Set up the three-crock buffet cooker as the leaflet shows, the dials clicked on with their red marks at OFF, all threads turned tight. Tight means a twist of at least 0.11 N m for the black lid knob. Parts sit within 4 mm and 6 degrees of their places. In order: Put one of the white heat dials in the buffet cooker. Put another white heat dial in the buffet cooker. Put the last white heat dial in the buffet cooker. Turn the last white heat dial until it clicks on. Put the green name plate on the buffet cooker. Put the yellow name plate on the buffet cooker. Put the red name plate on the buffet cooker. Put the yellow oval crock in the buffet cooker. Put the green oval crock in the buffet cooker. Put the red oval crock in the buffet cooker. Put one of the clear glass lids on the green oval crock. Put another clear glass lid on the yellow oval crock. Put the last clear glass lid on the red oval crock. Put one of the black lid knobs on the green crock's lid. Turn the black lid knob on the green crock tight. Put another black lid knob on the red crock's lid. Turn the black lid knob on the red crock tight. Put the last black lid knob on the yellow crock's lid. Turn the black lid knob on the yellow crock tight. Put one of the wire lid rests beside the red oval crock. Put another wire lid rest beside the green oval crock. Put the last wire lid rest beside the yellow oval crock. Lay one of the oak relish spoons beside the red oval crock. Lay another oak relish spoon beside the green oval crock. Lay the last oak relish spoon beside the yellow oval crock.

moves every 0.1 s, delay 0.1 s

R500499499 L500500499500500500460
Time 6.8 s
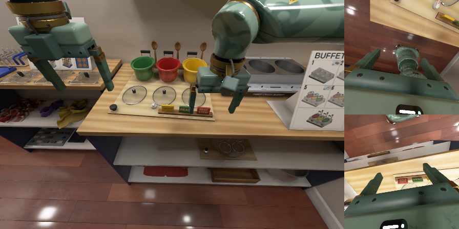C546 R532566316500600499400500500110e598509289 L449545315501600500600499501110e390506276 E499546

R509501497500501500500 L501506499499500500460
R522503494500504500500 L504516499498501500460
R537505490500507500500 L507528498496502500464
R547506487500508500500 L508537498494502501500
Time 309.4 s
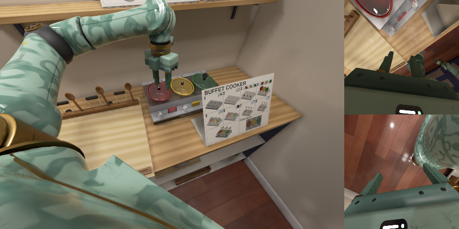C550 R577730200487597478414500551110e595605207 L493577351500600495582497443044e423534336 E530550

B494505500
hold
hold
hold
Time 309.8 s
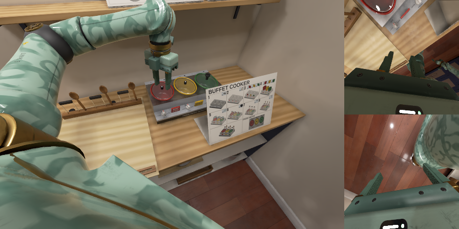C550 R577730200487597478414500551110e596605207 L493577351500600495582497443044e424534336 E530550

hold
hold
R500501500 L500500500
R500504499e500505500 L500504500e500502500
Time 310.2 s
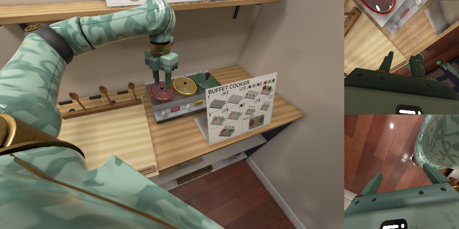C550 R577730200487597478414500551110e595605207 L493577351500600495582497443044e424534336 E530550

R499510499e502511500 L500511500e499506501
R500517499e503518500 L500518500e499512502
R500523500e500523501 L500523500e499517502
R500527500e495526502 L500527500e499520503
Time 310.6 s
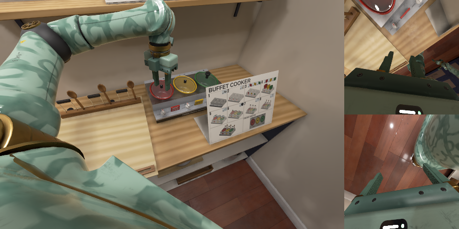C550 R576730198487597478414500551110e595607206 L492578350500600495582497443044e423533335 E530550

R499526500e495526503 L500526500e500520503
R500521499e501522502 L500521500e500519503
R501519499500500500500e504520501 L500518500e500518503
R501520500e503521501 L500520500e500519503
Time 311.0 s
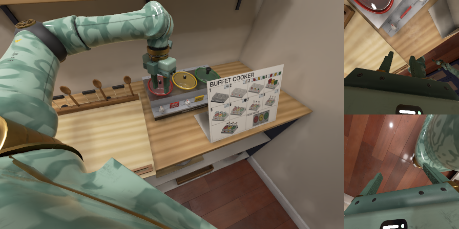C550 R574731195487597477414500551110e593608205 L491579348500600495582497443044e421532334 E530550

R500521500e502521501 L500521500499500500500e500520503
R500520500e503521501 L500520500e500519503
R500520500e504521501 L500520499e499519503
R500520500e504521501 L500520499e499519504
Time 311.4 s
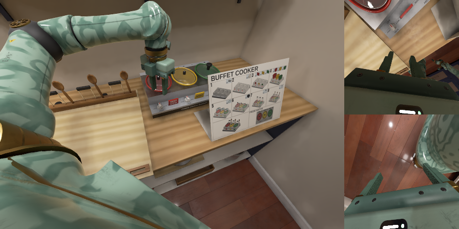C550 R573731193487597477414500551110e593608203 L489580345500600494582497443044e419532333 E530550

R500520500e504521501 L500519500e499519504
R500520500e504521501 L499519500e499520504
R500520500e505521500 L499519499e499520504
R500516501e509518498 L500515499e499518503
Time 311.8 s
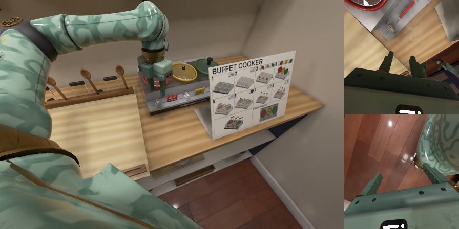C550 R571731190487597477414500551110e592608200 L487579342500600494582497443044e417531331 E530550

R501510501e509512497 L500508499501500500500e499511502
hold
L499499499
hold
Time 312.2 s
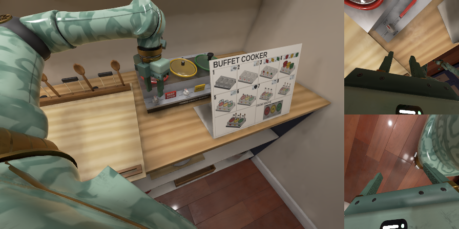C550 R570729188487597478414500551110e594605197 L486576340500600495582498443044e415528330 E530550

R499500500
hold
L497500501500499500500
L488500505500495500500
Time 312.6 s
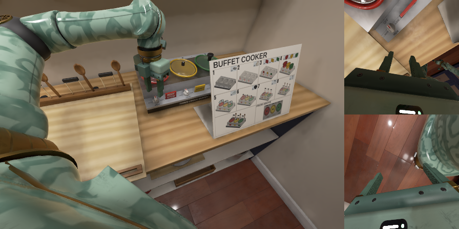C550 R570729188487597478414500551110e594606197 L486577340500600495582498443044e415529330 E530550

L477500511499491500500
L467500515499488500500
L461500518499485501500
L459501519499484501500
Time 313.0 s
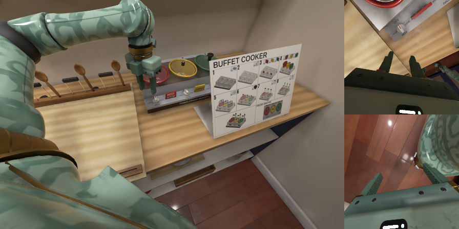C550 R570729188487597478414500551110e594606197 L475577345500600494589497455044e406530325 E530550

L458501519499484501500
L458500519499484501500
L459500519499484501500
L459500519499484502500
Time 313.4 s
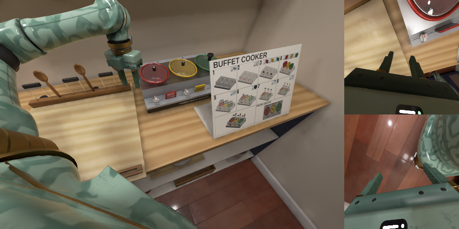C550 R570729188487597478414500551110e594606197 L457577354501600492598497478044e396533318 E530550

L459500519499485502500
L459500519499484501500
L460501519500484501500
L460501521500485502500
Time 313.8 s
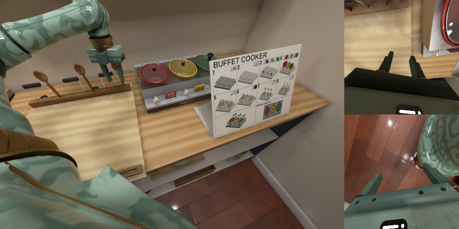C550 R570729188487597478414500551110e594606197 L440577362502600490600498502044e391535313 E530550

L461500523499486502500
L463500527499487501500
L467500531500489501500
L472500536500493501500
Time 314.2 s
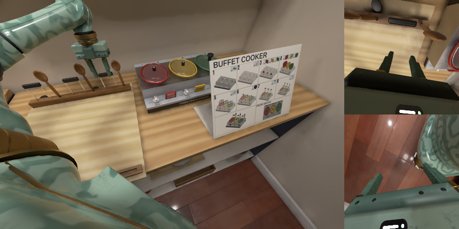C550 R570729188487597478414500551110e594606197 L424578373503599489597499523044e393535315 E530550

L478499537501495501500
L484499536
L489499531501499501500
L493500523
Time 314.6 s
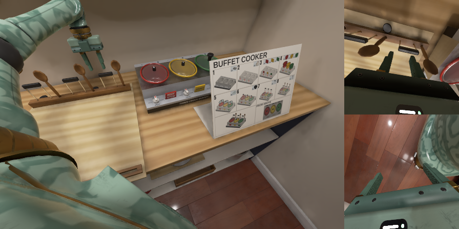C550 R570729188487597478414500551110e594606197 L415577388504599489596499529044e405533325 E530550

L497500514
L499499506
hold
hold
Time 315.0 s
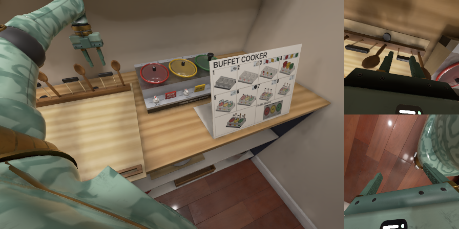C550 R570729188487597478414500551110e594606197 L413578394504599489596500529044e410532328 E530550

hold
hold
L492503497
L484507495
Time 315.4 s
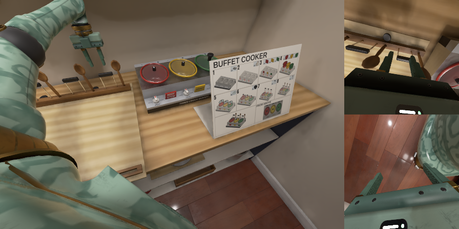C550 R570729188487597478414500551110e594606197 L412578393503599490596500529044e409533327 E530550

L480509494501501499500
L481508494
L488504496
L496501499
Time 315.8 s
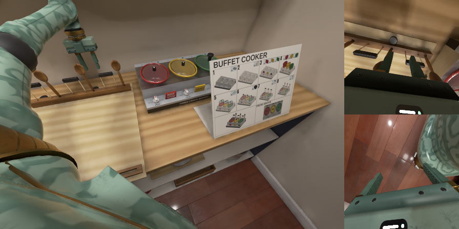C550 R570729188487597478414500551110e594606197 L405581391504599491596499528044e405534325 E530550

hold
hold
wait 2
L500499499
L499499499
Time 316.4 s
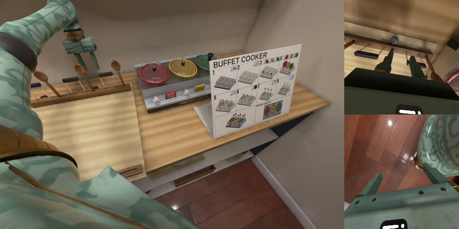C550 R570729188487597478414500551110e594606197 L405581391504599491596499528044e405534324 E530550

hold
hold
hold
L500500500500500500540
L500500500500500500540
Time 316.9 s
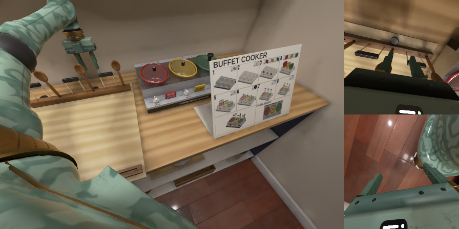C550 R570729188487597478414500551110e594606197 L404581391504599491596499528053e405534325 E530550

L500499499500500500540
L500499499500500500527
hold
hold
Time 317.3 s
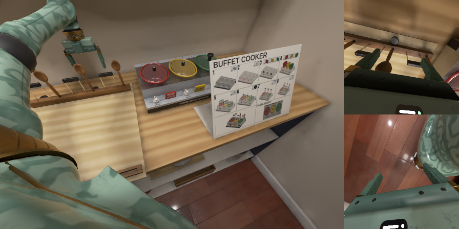C550 R570729188487597478414500551110e594606197 L404581391504599491596499528110e405534324 E530550

L500505500
L500513500
L499522500
L499530500e498507498
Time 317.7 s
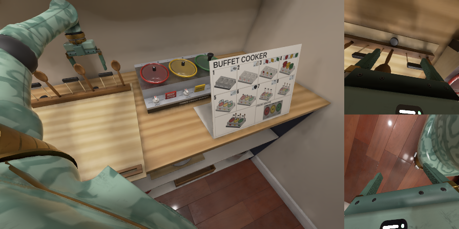C550 R570729188487597478414500551110e594606197 L404587391504599490596499528110e404536324 E530550

L500535500
L500535500
L500534500
L500534499
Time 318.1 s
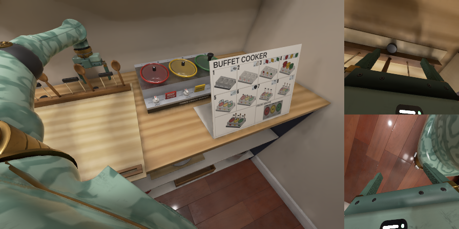C550 R570729188487597478414500551110e594606197 L404602391504599490596499528110e405541325 E530550

L500529499
L500519500
L500510500
L500504500
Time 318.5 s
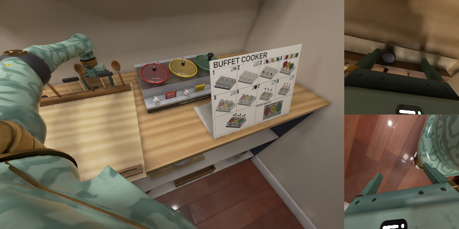C550 R570729188487597478414500551110e594606197 L405612391504599490596499529110e406545325 E530550

hold
hold
L500499499500500500460
L500499499500500500460
L500499500500500500460
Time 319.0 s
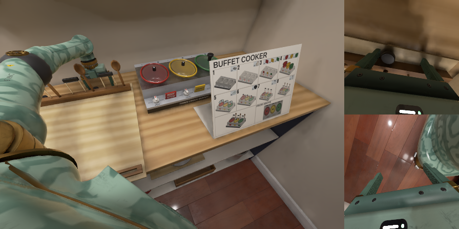C550 R570729188487597478414500551110e594606197 L405612391504599490596499529086e406545325 E530550

L500499500500500500460
L500500500500500500460
L499500500500500500467
hold
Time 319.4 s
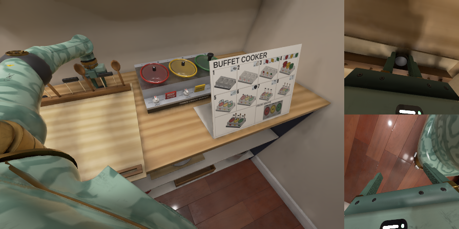C550 R570729188487597478414500551110e594606197 L405612392504599490596499529032e406545326 E530550

hold
hold
L500488499
L501477499
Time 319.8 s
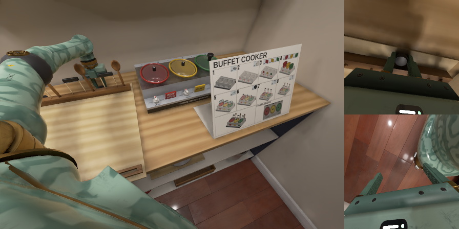C550 R570729188487597478414500551110e594606197 L404610391504599490596499529031e406544325 E530550

L500472499
L500473500
L500474500
L501474500
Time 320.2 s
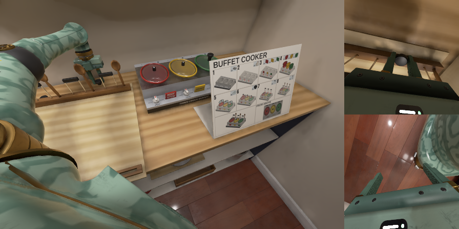C550 R570729188487597478414500551110e594606197 L404598391504599491596499528031e404540324 E530550

L501473499
L500473499
L500473500
L500474500
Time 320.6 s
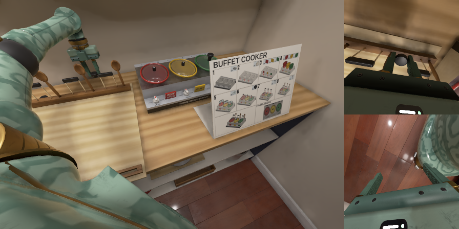C550 R570729188487597478414500551110e594606197 L405587391504599491596499528031e404536324 E530550

L501474500500500500500
L502475500
L511484503
L521494504e507494503
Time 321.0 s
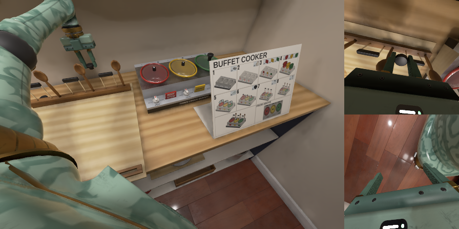C550 R570729188487597478414500551110e594606198 L406577392504599491596498528031e406533326 E530550

L526500493
L526500477
L521500461
L520499456
